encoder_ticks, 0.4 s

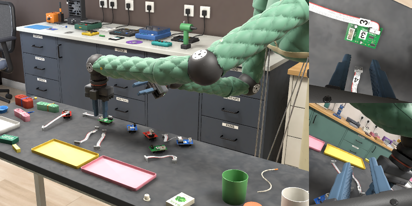R joints 2 10 -25 111 -151 18 -62, 729 21 968, 82 57 0, 41 -60 69, 29. L joints 62 16 -77 69 64 -83 -76, 881 -17 857, -2 -2 -100, -80 60 0, 33. Torso joints 836. Camera 943 1724 1521, -15 -93 -34, -99 16 0
2069,2165,1760,3313,336,2257,1347,29,2750,2227,1167,2830,2781,1101,1184,33,836

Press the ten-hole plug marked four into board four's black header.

2175,2334,1685,3282,493,2197,916,29,2748,2248,1188,2809,2798,1109,1192,29,836
